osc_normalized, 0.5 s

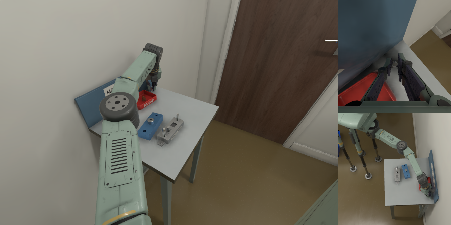R 945 -348 36, 43 -9 -90, -22 -98 0, 15. Base. Camera 230 -44 460, 67 -40 -63, -51 -86 0

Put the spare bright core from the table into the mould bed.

[-0.124, 0.022, 0.301, -0.030, 0.018, 0.090, 0.84, 0.000, 0.000, 0.000]
